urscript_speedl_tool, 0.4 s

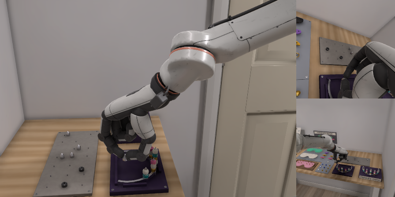R -48 378 594, -2 100 1, -89 -2 46, 0, tips 24 54 155, 26 80 157, 9 63 90, -14 58 81, -31 59 73. Base. Camera 440, 0 36 93, 100 -1 0

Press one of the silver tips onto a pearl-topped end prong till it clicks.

speedl(in_tool([-0.045, -0.103, 0.005, 0.00, 0.00, 0.00]), a=5)
rq_move(255)
set_thumb([0.000, 0.000, 0.000])
set_index([0.000, 0.000, 0.000])
set_middle([0.000, 0.002, -0.002])
set_ring([-0.002, 0.004, -0.003])
set_little([-0.001, 0.002, -0.001])
set_base([0.000, 0.000, 0.000])
